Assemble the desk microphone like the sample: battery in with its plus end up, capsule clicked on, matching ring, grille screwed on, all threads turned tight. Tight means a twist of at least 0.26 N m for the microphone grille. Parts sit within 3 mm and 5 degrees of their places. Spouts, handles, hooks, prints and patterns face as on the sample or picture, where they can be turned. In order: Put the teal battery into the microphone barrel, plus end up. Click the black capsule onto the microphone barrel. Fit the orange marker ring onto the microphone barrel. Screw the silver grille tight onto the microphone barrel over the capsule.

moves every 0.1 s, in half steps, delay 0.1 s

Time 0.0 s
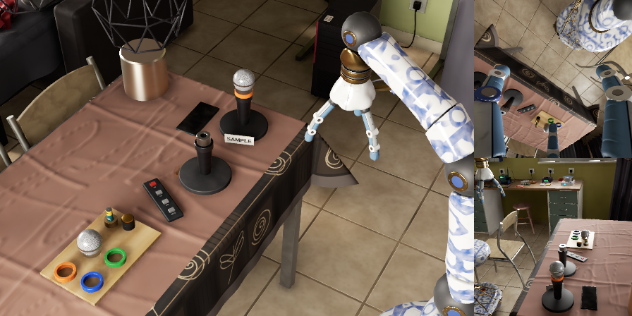C543 R547739533500600500459500409142t500418647i571541647m429541647e596716481

hold
B502500500
B506499500
B512499500
B519498500
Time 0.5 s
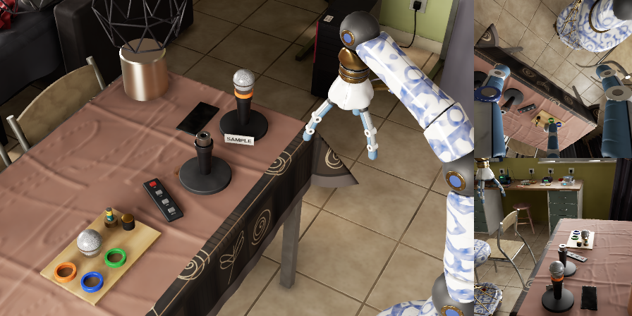C543 R546739533500600500459500409142t500418647i571541647m429541647e595716481

B525497501
B530497501
B534497500
B538496500
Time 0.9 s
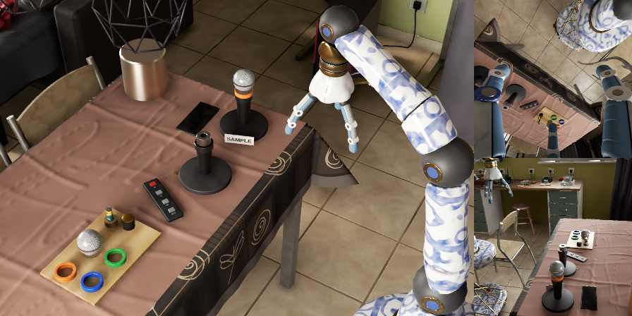C543 R536739539500600500459500409142t500418647i571541647m429541647e586716486

B541495501
B545495501
B547496501
B548495501
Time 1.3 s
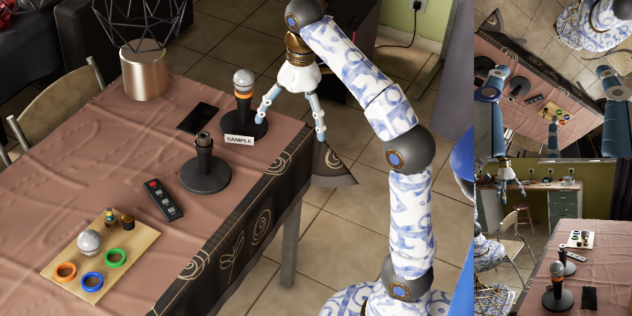C543 R519739549500600500459500409142t500418647i571541647m429541647e570716496

B549495500
B548495500
B547495501
B545495501
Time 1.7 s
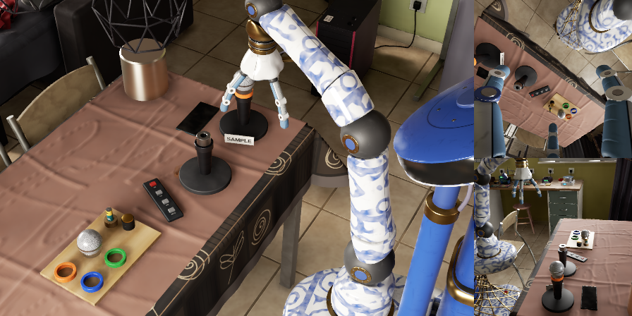C543 R500739559500600500459500409142t500418647i571541647m429541647e552716506

B542496501
B539496500
B535497500
B529497500
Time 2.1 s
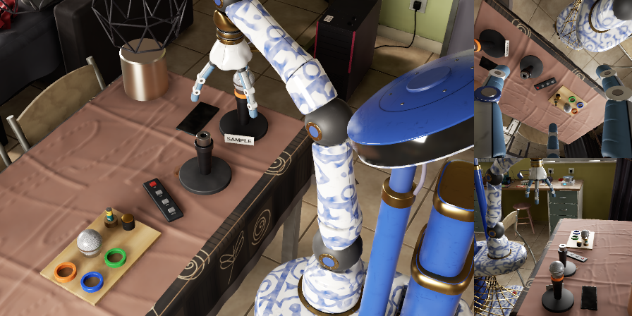C543 R484739568500600500459500409142t500418647i571541647m429541647e535716516

B524497501
B519498501
B513499500
B507499500
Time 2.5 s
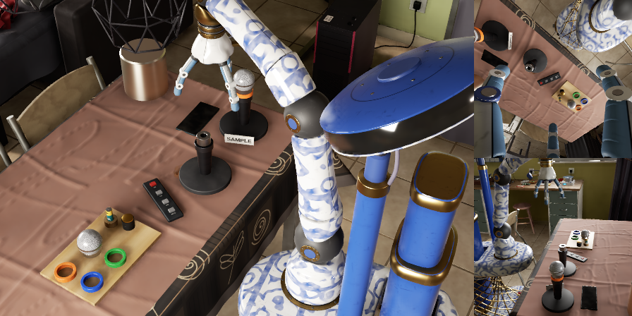C543 R475739573501600500460500409142t500418647i571541647m429541647e525716521

hold
hold
hold
hold
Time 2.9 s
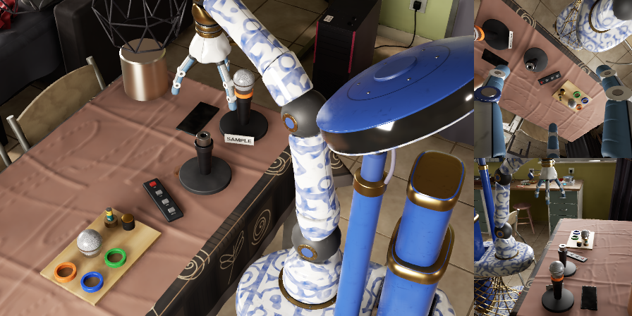C543 R475739574500600500460500409142t500418647i571541647m429541647e524716522

hold
R492512494t500505500i495497500m505497500
R483530487t500511500i491495500m509495500
R469554476500500502500t500512500i490494500m510494500
R458572466t500510499i491495499m509495499
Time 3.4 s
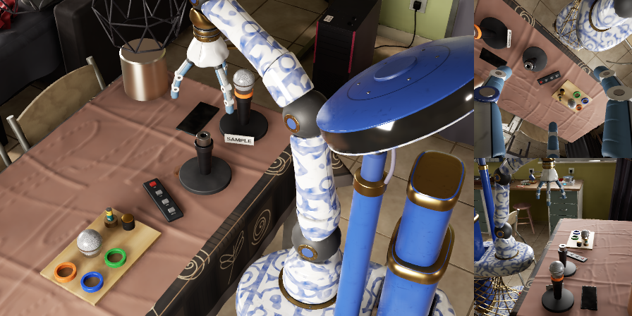C543 R473742572501600500460500409136t500423647i566538647m434538647e525716521

R452580461t500507500i491495500m509495500
R450584461t500505500i490495500m510495500
R450586461t500505500i490494500m510494500
R452586461t500506500i490494500m510494500
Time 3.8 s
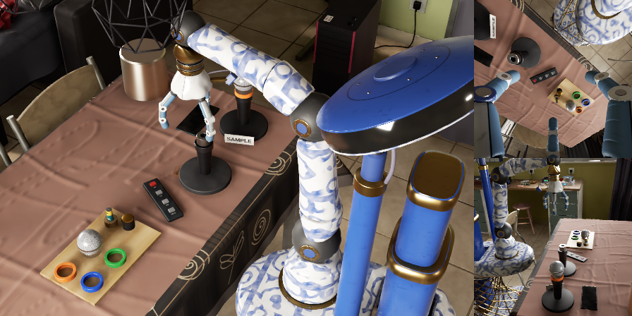C543 R464758565500600500460500409114t500434647i556532647m444532647e528715518

R452584461t500507500i490494500m510494500
R450584459t500508500i490494500m510494500
R450586461t500509500i496498500m504498500
R450586461t500509500i496497500m504497500
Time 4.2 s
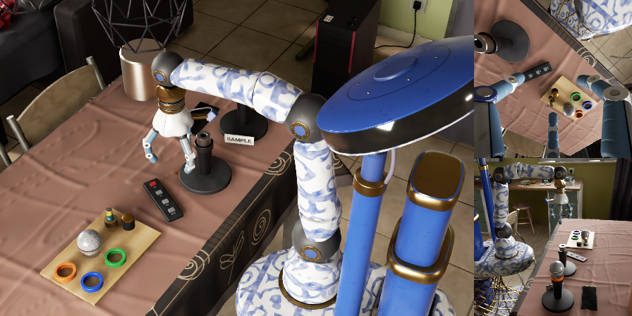C543 R452779555500600500460500409087t500443647i542525647m458525647e525716518

R452584463t500509500i497498500m503498500
R456578464t500504500
R467560474t500505500
R479538483i495497499m505497499
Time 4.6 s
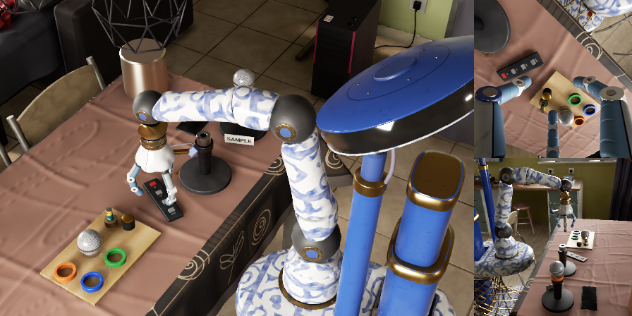C543 R441798547500600500460500409074t500453647i538522647m462522647e516717519

R490518493t500513498i483490496m517491496
Rt500502500i498499500m502499500
Ri504503501m496503501
hold
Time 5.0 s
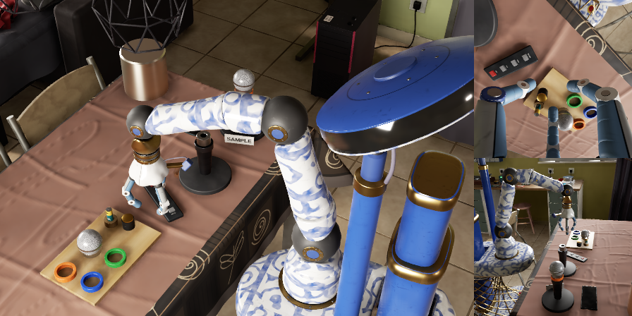C543 R438804544500600500460500409053t500462646i528516645m472516645e513718519

hold
hold
hold
R484502507t500503500i497498500m503498500
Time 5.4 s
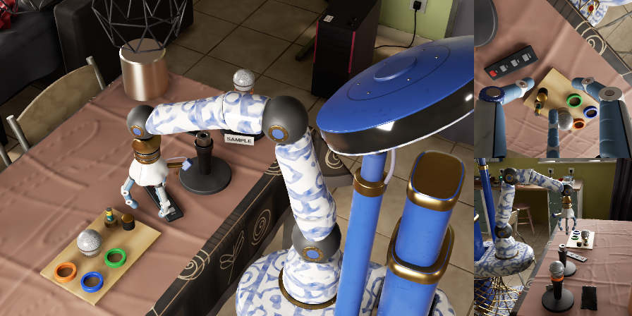C543 R439804544500600500460500409069t500457647i536521647m464521647e513718519

R463506512t500509500i492495500m508495500
R433512520502500498500t500512500i490494500m510494500
R411518527t500512500i489494500m511494500
R402524531t500512500i489494500m511494500
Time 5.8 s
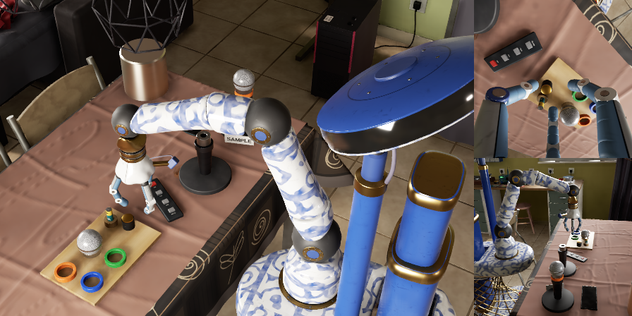C543 R428805548501600500460501409051t500467647i529517647m471517647e505721521

R407524529t500505499i494496498m506496498
R429520522t500516494i481489491m519489491
R453516515t500503500i497498500m503498500
R478508507t500509497i489494496m511493496
